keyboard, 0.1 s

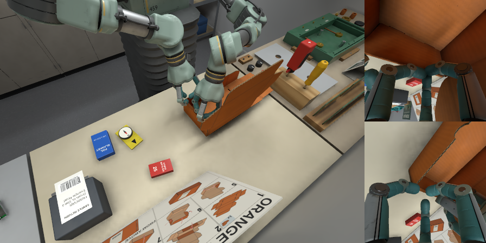R 27 491 423, 28 94 -21, 64 -34 -69, 20, tips 0 -20 133, 8 5 133, -21 12 133. L 73 506 347, -17 94 -31, 98 19 4, 0, tips 0 8 131, 2 -5 129, -9 -2 131. Base. Camera 578, 1 84 55, 100 -1 0

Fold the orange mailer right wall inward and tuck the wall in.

R> f2 x4 thumb 0 2 -1 index -2 -1 -2 middle 2 0 -1
